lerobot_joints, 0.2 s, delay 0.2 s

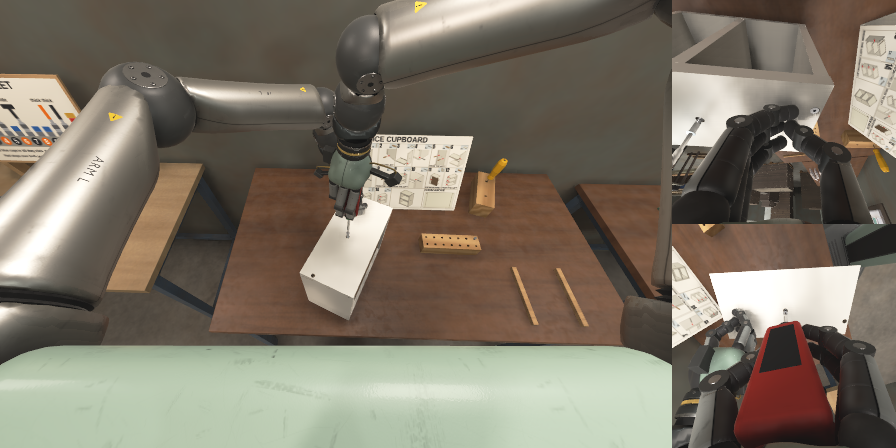R joints 120 14 -114 109 -63 21 28, 465 -27 415, 2 3 -100, -91 41 -1, 36, tips 0 -22 143, 23 27 146, 0 31 146, -23 -15 137. L joints 94 5 -116 69 -51 29 -44, 564 -64 279, -15 -34 -93, 91 -42 0, 0, tips 0 8 144, 23 6 140, 0 -6 147, -23 -2 145. Torso joints 921. Base. Head 0 57. Camera 120 0 854, 54 0 -84, 0 -100 0
{"right_j1.pos": 120.3, "right_j2.pos": 14.4, "right_j3.pos": -114.5, "right_j4.pos": 109.3, "right_j5.pos": -63.5, "right_j6.pos": 21.3, "right_j7.pos": 28.0, "right_grip.pos": 28, "right_thumb_x.pos": 0.0, "right_thumb_y.pos": -22.3, "right_thumb_z.pos": 142.6, "right_index_x.pos": 23.0, "right_index_y.pos": 27.3, "right_index_z.pos": 145.7, "right_middle_x.pos": 0.0, "right_middle_y.pos": 31.2, "right_middle_z.pos": 146.2, "right_ring_x.pos": -23.0, "right_ring_y.pos": -15.1, "right_ring_z.pos": 136.6, "left_j1.pos": 94.1, "left_j2.pos": 5.5, "left_j3.pos": -116.1, "left_j4.pos": 69.2, "left_j5.pos": -50.9, "left_j6.pos": 28.6, "left_j7.pos": -43.9, "left_grip.pos": 0, "left_thumb_x.pos": 0.0, "left_thumb_y.pos": 8.4, "left_thumb_z.pos": 144.3, "left_index_x.pos": 23.0, "left_index_y.pos": 6.2, "left_index_z.pos": 139.7, "left_middle_x.pos": 0.0, "left_middle_y.pos": -6.1, "left_middle_z.pos": 147.3, "left_ring_x.pos": -23.0, "left_ring_y.pos": -1.8, "left_ring_z.pos": 145.4, "t1.pos": 921.0, "forward.pos": 0.0, "left.pos": 0.0, "turn_left.pos": 0.0, "pan.pos": 0.0, "tilt.pos": 57.3}

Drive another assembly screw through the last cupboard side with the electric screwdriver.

{"right_j1.pos": 118.7, "right_j2.pos": 14.5, "right_j3.pos": -115.3, "right_j4.pos": 109.2, "right_j5.pos": -62.8, "right_j6.pos": 20.2, "right_j7.pos": 28.8, "right_grip.pos": 16, "right_thumb_x.pos": 0.0, "right_thumb_y.pos": 13.6, "right_thumb_z.pos": 122.7, "right_index_x.pos": 23.0, "right_index_y.pos": 3.5, "right_index_z.pos": 138.9, "right_middle_x.pos": 0.0, "right_middle_y.pos": 3.6, "right_middle_z.pos": 138.0, "right_ring_x.pos": -23.0, "right_ring_y.pos": -15.5, "right_ring_z.pos": 136.3, "left_j1.pos": 93.3, "left_j2.pos": 5.1, "left_j3.pos": -116.5, "left_j4.pos": 67.8, "left_j5.pos": -50.7, "left_j6.pos": 29.6, "left_j7.pos": -44.6, "left_grip.pos": 0, "left_thumb_x.pos": 0.0, "left_thumb_y.pos": 5.6, "left_thumb_z.pos": 143.3, "left_index_x.pos": 23.0, "left_index_y.pos": -2.1, "left_index_z.pos": 145.7, "left_middle_x.pos": 0.0, "left_middle_y.pos": -2.3, "left_middle_z.pos": 145.4, "left_ring_x.pos": -23.0, "left_ring_y.pos": -2.1, "left_ring_z.pos": 145.5, "t1.pos": 919.5, "forward.pos": -0.1, "left.pos": 0.1, "turn_left.pos": 0.0, "pan.pos": 0.1, "tilt.pos": 57.3}
